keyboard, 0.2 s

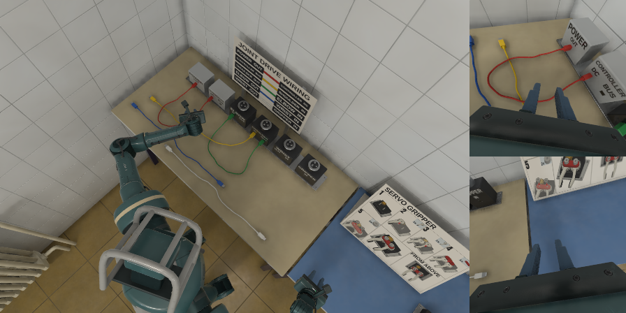R 358 1332 15, 48 71 51, 73 0 -69, 30. L -160 1377 740, -16 70 70, 98 1 22, 30. Base. Camera 2262, 3 93 35, 100 -3 0

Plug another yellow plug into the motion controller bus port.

L> a47 f2 w24 i1 q11 j1
